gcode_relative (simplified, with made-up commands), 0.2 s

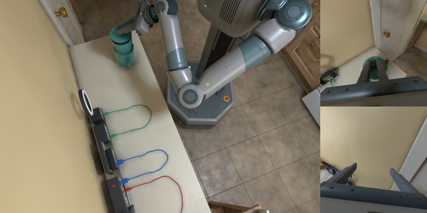R 492 -412 1432, 95 7 -29, 7 -100 -1, 128. L 438 -283 1101, 45 -64 -62, -82 -58 0, 21. Base. Camera 784 322 1917, -25 -25 -94, -72 70 1

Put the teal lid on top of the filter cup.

T1 G91 G1 X-0.2 Y0.5 Z0.2
T2 G91 G1 X0.0 Y0.3 Z-8.8 A0.0 B0.0 C0.0 S13.5
